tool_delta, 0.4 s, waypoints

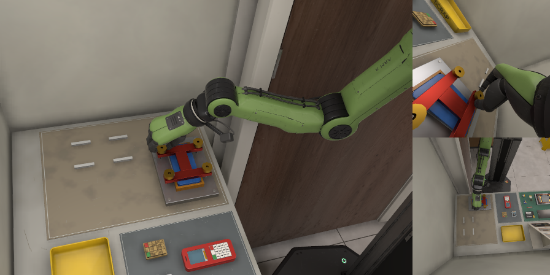R -19 827 693, -15 95 29, -93 -4 -38, 10, tips 15 29 124, 15 64 125, 7 44 73, -10 40 65. Base. Camera 1706, 8 74 66, 99 -11 0

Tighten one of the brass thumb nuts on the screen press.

R500500501507522532490t503527490i505474489m500500496r500500495 B500500501
